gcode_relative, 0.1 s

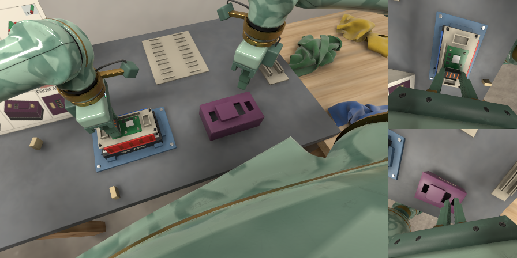R 334 -289 123, -1 0 -100, 50 -86 0, 9. L 396 32 85, 0 0 -100, -98 17 0, 35. Base. Head -29 62. Camera 116 -31 472, 41 -23 -88, -48 -88 0

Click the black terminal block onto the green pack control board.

T1 G91 G1 X0.0 Y0.0 Z0.0 A0.0 B0.0 C0.0 S9.7
T2 G91 G1 X0.0 Y0.0 Z-2.0 A0.0 B0.0 C0.0 S25.9
